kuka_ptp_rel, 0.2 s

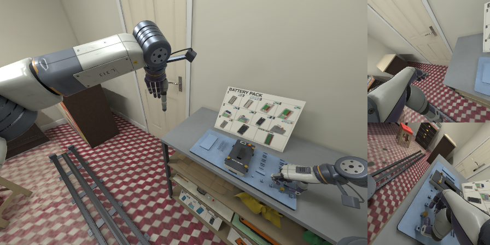R joints 71 118 -98 117 124 -41 -65, 294 -483 36, 1 0 -100, 76 65 0, 13, tips 17 27 107, 17 67 108, 6 43 74, -10 40 66, -21 39 60. L joints 112 11 -83 81 -105 92 -110, 589 -40 341, 0 0 -100, -100 0 0, 96, tips 15 12 123, 21 -106 124, 4 -106 125, -13 -107 122, -28 -104 102. Torso joints 678. Base. Camera 135 -20 556, 79 -18 -58, -23 -97 0

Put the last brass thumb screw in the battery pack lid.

R: PTP_REL {A1 0.10, A2 -0.63, A3 -1.23, A4 -0.48, A5 0.10, A6 0.95, A7 -0.73}
R: GRIP(13.2)
